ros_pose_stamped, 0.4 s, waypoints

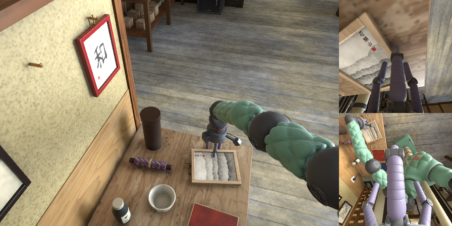R 416 53 683, 0 0 -100, 0 -100 0, 102. L 675 235 22, -1 0 -100, 97 -25 0, 47. Camera 63 535 909, 70 -12 -70, -19 -98 -2
right_pose: {position: {x: 0.4156, y: 0.0532, z: 0.6834}, orientation: {x: 1.000, y: 0.000, z: -0.001, w: 0.001}}
right_gripper: {position: 0.1019}
left_pose: {position: {x: 0.6750, y: 0.2353, z: 0.0216}, orientation: {x: -0.790, y: -0.613, z: 0.002, w: 0.001}}
left_gripper: {position: 0.0472}

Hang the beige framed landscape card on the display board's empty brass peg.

right_pose: {position: {x: 0.4157, y: 0.0534, z: 0.6834}, orientation: {x: 1.000, y: 0.000, z: -0.001, w: 0.000}}
right_gripper: {position: 0.1020}
left_pose: {position: {x: 0.6756, y: 0.2352, z: 0.0203}, orientation: {x: -0.790, y: -0.613, z: 0.003, w: 0.001}}
left_gripper: {position: 0.0071}
